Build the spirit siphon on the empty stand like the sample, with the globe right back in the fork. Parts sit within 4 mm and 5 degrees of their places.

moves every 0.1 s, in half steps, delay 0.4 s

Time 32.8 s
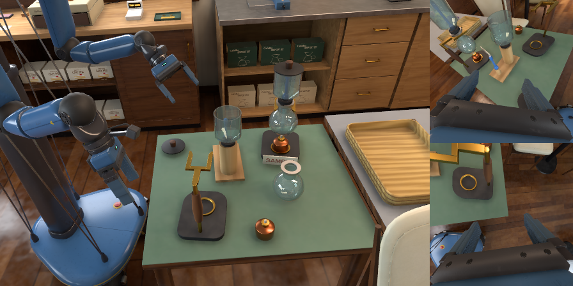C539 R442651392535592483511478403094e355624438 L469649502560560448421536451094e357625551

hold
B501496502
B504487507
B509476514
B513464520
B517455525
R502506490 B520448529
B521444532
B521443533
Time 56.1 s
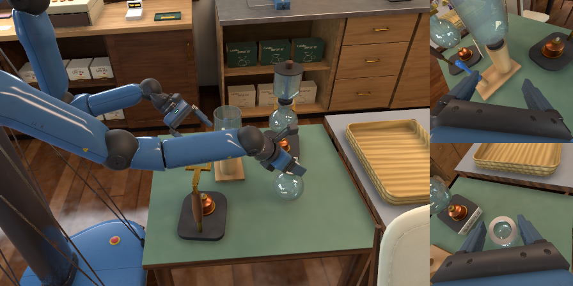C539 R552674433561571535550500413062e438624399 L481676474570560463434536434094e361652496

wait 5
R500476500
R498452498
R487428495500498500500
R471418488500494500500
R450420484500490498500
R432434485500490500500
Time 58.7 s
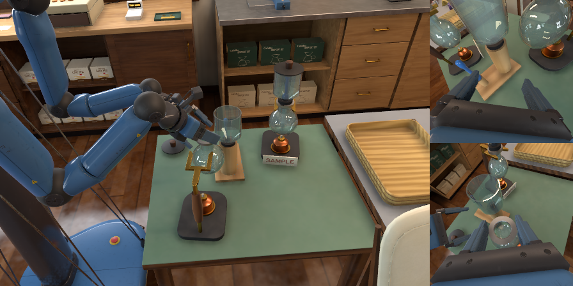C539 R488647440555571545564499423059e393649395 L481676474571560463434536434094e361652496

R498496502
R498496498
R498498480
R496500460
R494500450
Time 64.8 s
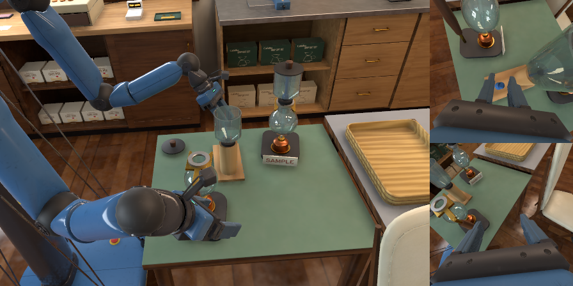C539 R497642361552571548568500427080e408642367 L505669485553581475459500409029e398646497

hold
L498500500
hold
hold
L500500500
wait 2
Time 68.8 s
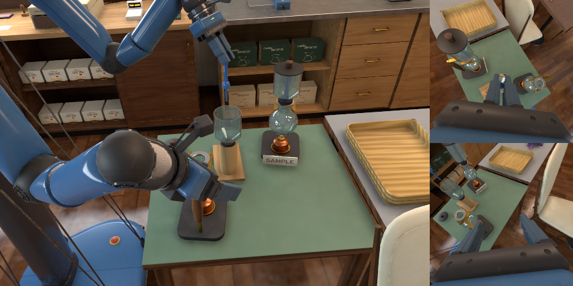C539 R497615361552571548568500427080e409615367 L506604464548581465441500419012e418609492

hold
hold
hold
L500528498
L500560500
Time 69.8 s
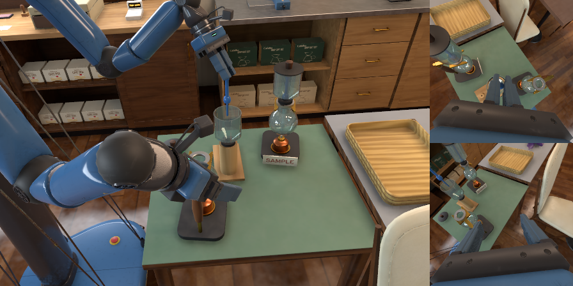C539 R497615361552571548568500427080e409615367 L506614459546581464438500422012e415611489

L498576500
L500558500
L500540500
L500530500
L498528500
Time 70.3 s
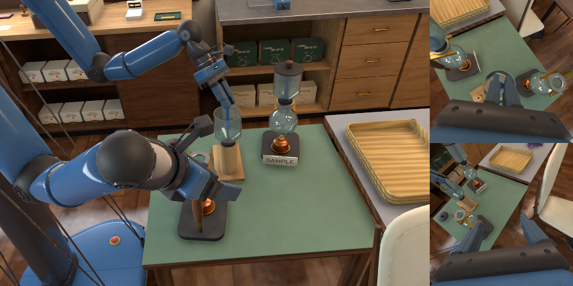C539 R497615361552571548568500427080e409615367 L506638459546581464438500422012e405617491

L498516500
hold
hold
hold
L500500500498500500511
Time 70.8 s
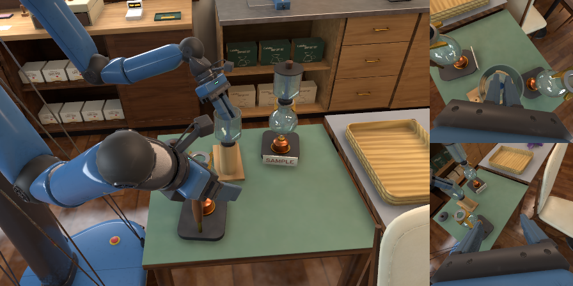C539 R497615361552571548568500427080e409615367 L506649459546581464438500422012e402618491

hold
hold
hold
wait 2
L491484506
L482468514
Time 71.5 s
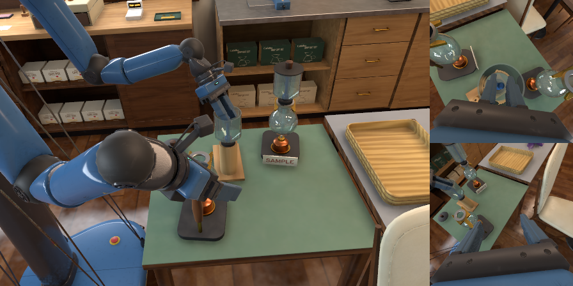C539 R497614361552571548568500427080e409615367 L506649459546581463438500422023e401618491

L475460519
L473456520
L477460517
L484472513
L491486508
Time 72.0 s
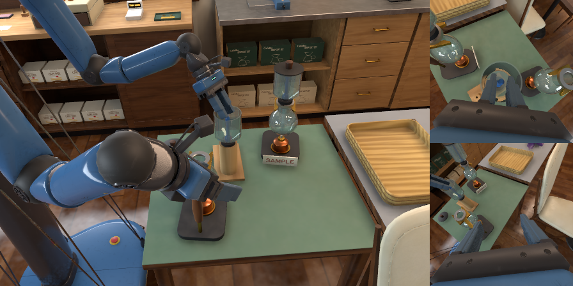C539 R497615361552571548568500427080e409615367 L504644461546581463438500422023e400618492

hold
hold
L491494504496496493540
L482490510490492484540
L478490511488492482540
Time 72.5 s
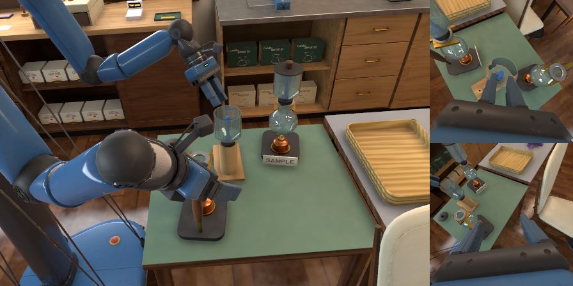C539 R497614361552571548568500427080e409615367 L499637465546581463438500422023e398619493

L480492510489492486540
L489496506492494491540
L498500500497498496540
L502500500500500500531
hold
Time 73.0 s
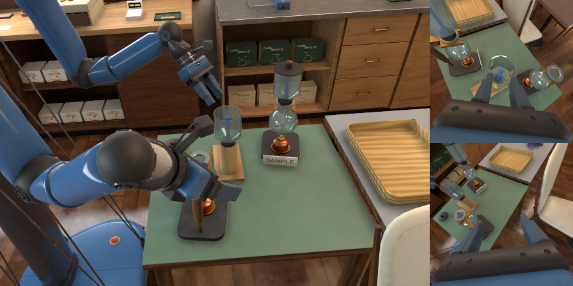C539 R497614361552571548568500427080e409615367 L495635467556573461442500419044e390622494

hold
hold
hold
hold
hold
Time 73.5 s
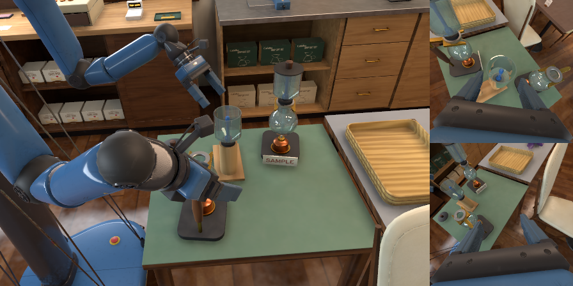C539 R497615361552571548568500427080e409615367 L495635467558571460444500417083e386623495

L518520488
L534540477
L539548472
L538548474
L530538479
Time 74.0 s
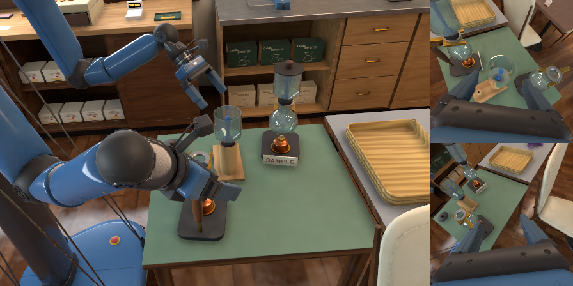C539 R497614361552571548568500427080e409615367 L495635467558571460444500417094e386623495

L522526487
L511512494
hold
hold
hold
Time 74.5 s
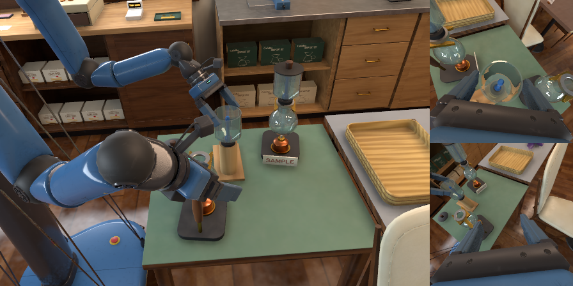C539 R497615361552571548568500427080e409615367 L505647460558571460443500418094e392621493

hold
L500500500500500500460
L500500500500500500460
L500500500500500500460
hold
L500498500
L500498500500500500490
L500498500500500500490
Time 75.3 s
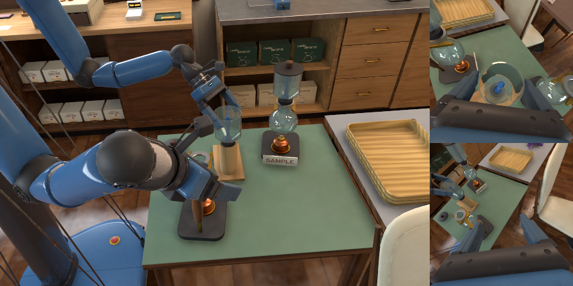C539 R497615361552571548568500427080e409615367 L506648460558571460444500417094e393621493

L500498500500500500490
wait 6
L498496500
hold
hold
hold
L498474500
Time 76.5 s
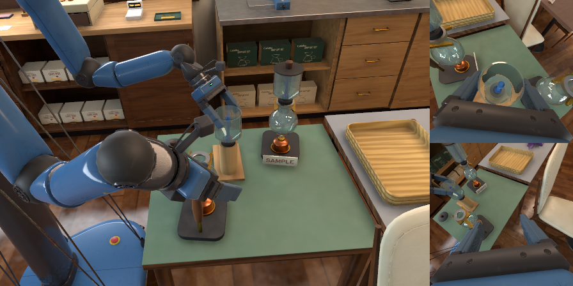C539 R497615361552571548568500427080e409615367 L506648460558571460444500417085e393621493

L498448500
L500424500
L500412500
L500406500
L500406498
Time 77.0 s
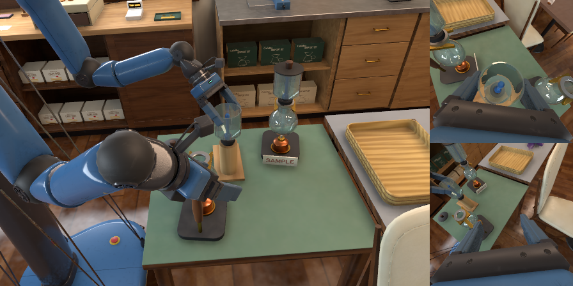C539 R497615361552571548568500427080e409615367 L505644460558571460444500417085e394621493

L498406492500502498500
L492408483500504498500
L482418461500506500500
L471428439500510500500
L464434426500514500500
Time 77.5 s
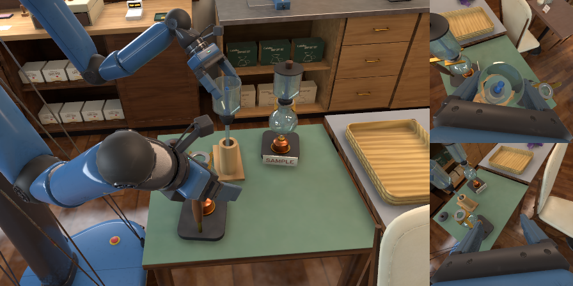C539 R497615361552571548568500427080e409615367 L505620459558571460443500418085e401618492

L461436422500518500500
L459444421500524500500
L456452417498530500500
L455468411498532500500
L455486411500530498500
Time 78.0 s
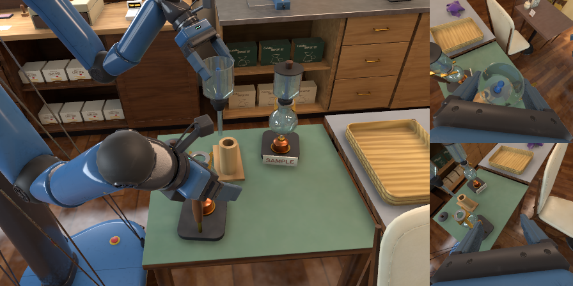C539 R497615361552571548568500427080e409615367 L498600445554571455436500423085e410614486

L460502426500524498500
L471506447498516500500
L484506473498508500500
hold
hold
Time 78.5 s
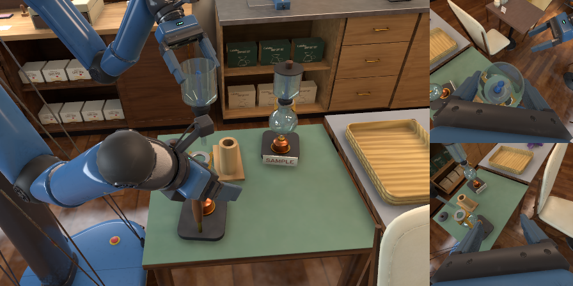C539 R497615361552571548568500427080e409615367 L487591422541571442418501443085e414610477

L500498502
L500502500
L500526500
L498554500
L498572500
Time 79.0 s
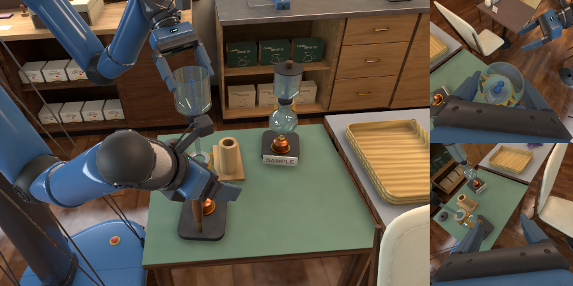C539 R497615361552571548568500427080e409615367 L484592417538570440415500447085e413610475

L498578502
L498578502
L498574502
L498556500
L500536500
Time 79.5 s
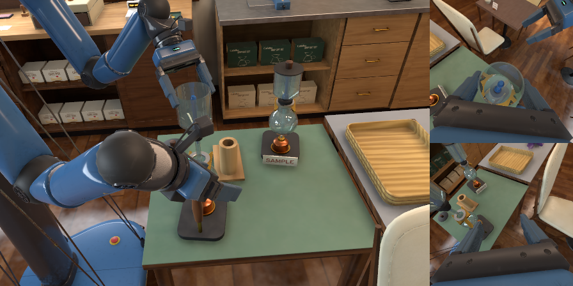C539 R497615361552571548568500427080e409615367 L484605416538570440415500447085e407614478

L500524500
L498524502
L498522502
L498520500
L498512500
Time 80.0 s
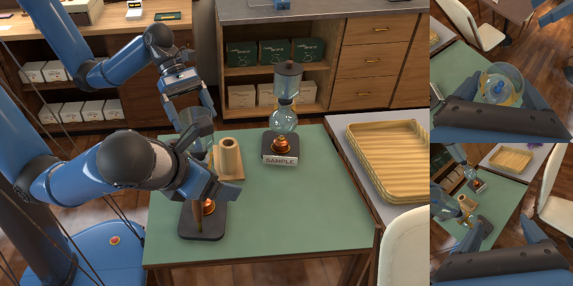C539 R497615361552571548568500427080e409615367 L484621416538570440415500447085e399618482

hold
hold
L500500500502500502510
hold
L500500500500500500500
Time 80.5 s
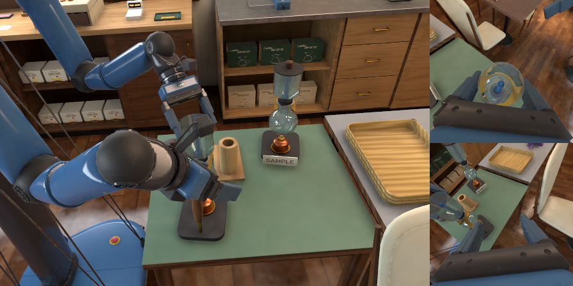C539 R497614361552571548568500427080e409615367 L484626417538570440415500447085e396619483

hold
hold
hold
hold
hold
L488478519
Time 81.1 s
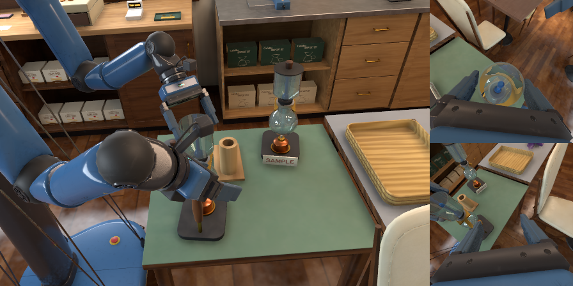C539 R497615361552571548568500427080e409615367 L484627417537571440415500447094e396619482

L475456538
L468450552
L463458561500496500500
L461498569500486502500
L462542573502478502500
L464566575502476502500
L464574573502474502500
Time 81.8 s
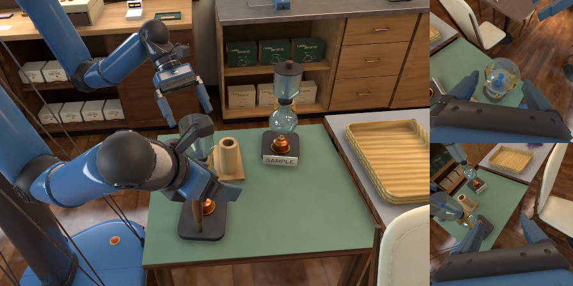C539 R497615361552571548568500427080e409615367 L480619424538571440415500447094e395620485

L464574573502474502500
L464574573502474502500
L466574572502474502500
L464576573502474502500
L464576573502474502500
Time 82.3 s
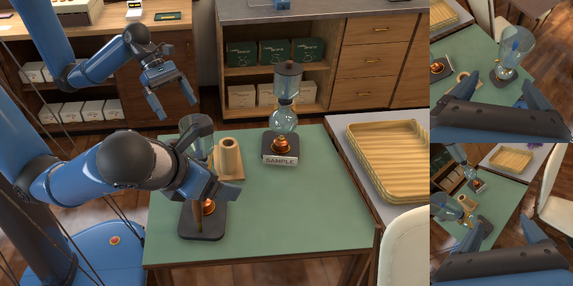C539 R497614361552571548568500427080e409615367 L470630443547572449427500432094e374624494

L464574571500474502500
L464574571501474504500
L464574573503472504500
L464574573502472502500
L462574571502474502500
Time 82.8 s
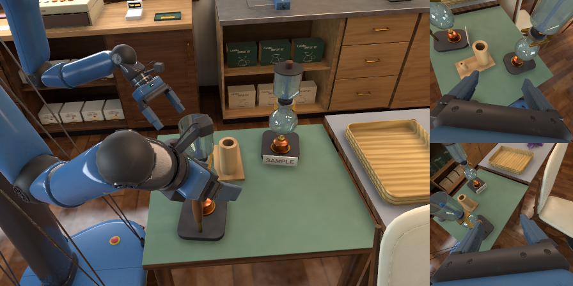C539 R497614361552571548568500427080e409615367 L460650464557574464446500416094e349623499

L462574571503474504500
L466572570501474504500
L469560559500478502500
L479544545502484500500
L489524525502492502500
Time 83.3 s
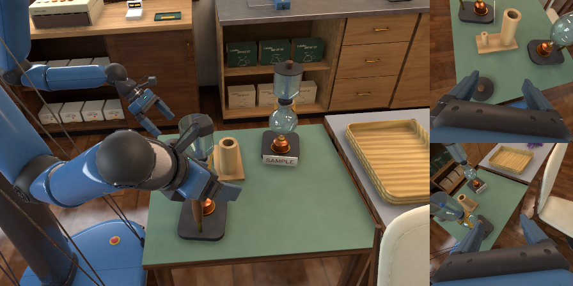C539 R497614361552571548568500427080e409615367 L450671484562575479469500405094e333618496

R500500500
hold
hold
L518520498500500500460
L536544495500500500460
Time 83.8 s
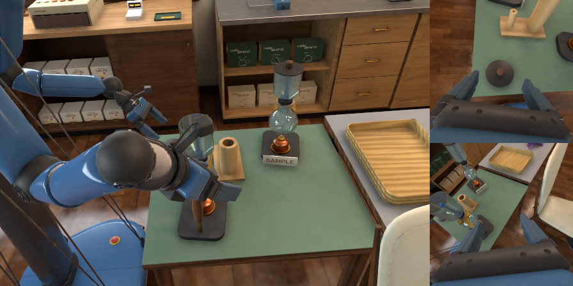C539 R497614361552571548568500427080e409615367 L443685498564577491485500401094e330616489

L544552495500498500460
L542550495500500500460
L534540495500500500473
L522526496
L510512498
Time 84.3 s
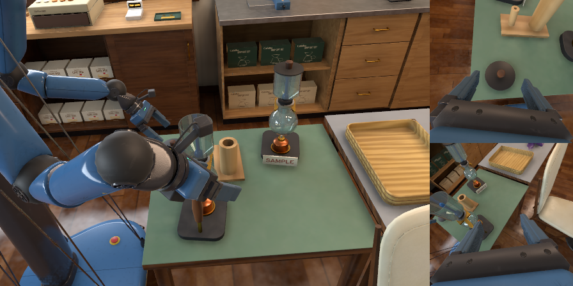C539 R497614361552571548568500427080e408615367 L446690497563577491486500401084e335619491

hold
L500500500
hold
hold
hold
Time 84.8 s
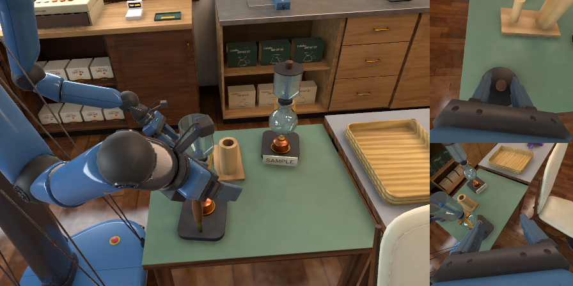C539 R497615361552571548568500427080e409615367 L454700496563577491486500401042e344622494

hold
L500498500500500498460
L500498500500500500460
L498500500500500500460
L500500500500500500460
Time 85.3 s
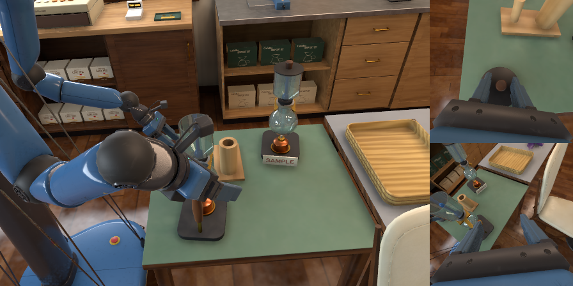C539 R497615361552571548568500427080e408615367 L454700496563577491486500401042e345622494

L500500500500500500473
hold
hold
hold
hold
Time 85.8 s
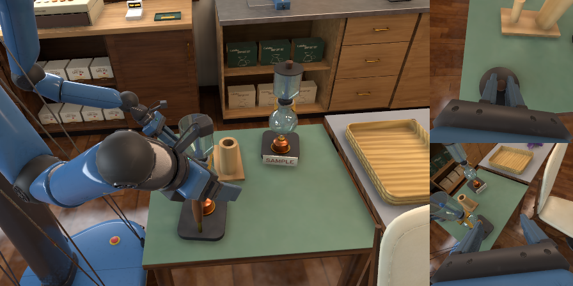C539 R497615361552571548568500427080e409615367 L454700496564577491486500401021e344622494

hold
L500476500
L500450498
L501428485500504500500
L507416472500510500500
L512410461500514500500
L513412452498516500500
L512414451498516500500
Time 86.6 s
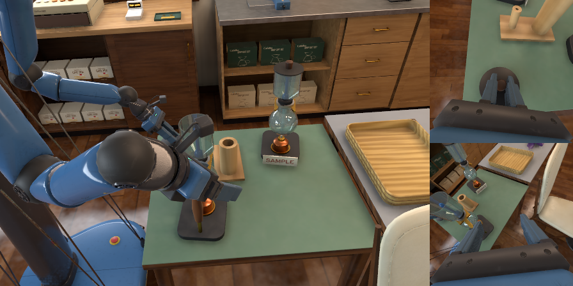C539 R497615361552571548568500427080e409615367 L454693495564577491486500401021e342621494

L514414450500518500500
L516414448500518500500
L516412448498518500500
L516414448498520500500
L516414448500522500500
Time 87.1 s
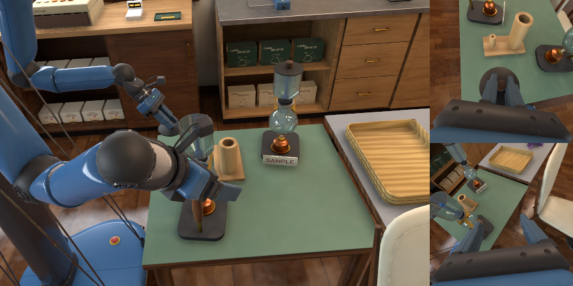C539 R497615361552571548568500427080e408615367 L457668484562577483473500404021e341621497

L517414445500522500500
L517416445500522500500
L519416445500522500500
L519416443498522500500
L518420439498524500500
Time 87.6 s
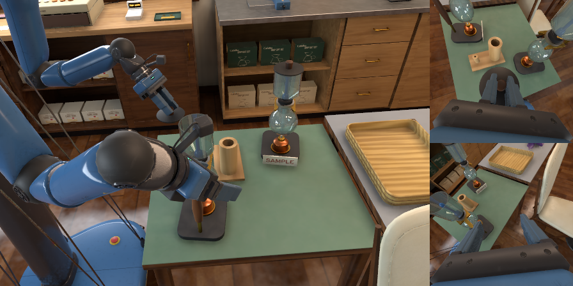C539 R497615361552571548568500427080e408615367 L461644469557577472455500411021e351623499

L522424436500524500500
L525430432500524500500
L527440425498526500500
L530454418498524500500
L534468417500522500500
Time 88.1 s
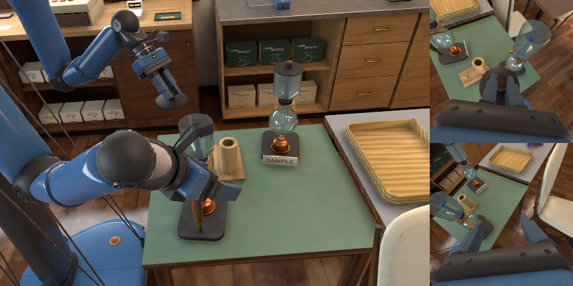C539 R497615361552571548568500427080e408615367 L466621453550577460437500422021e373625495

L528486429500518498500
L522498447500512498500
L511502473
L503500493
L498498502498500500500
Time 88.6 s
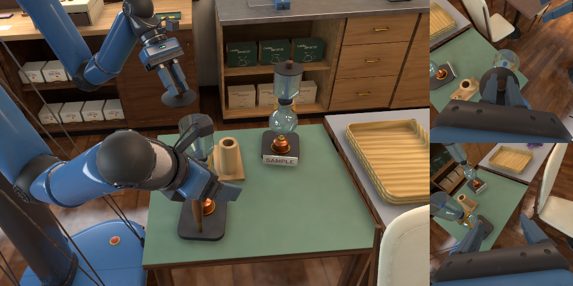C539 R497615361552571548568500427080e408615367 L475609432540577450421500438021e397619484

hold
L500500502
hold
hold
L500500500
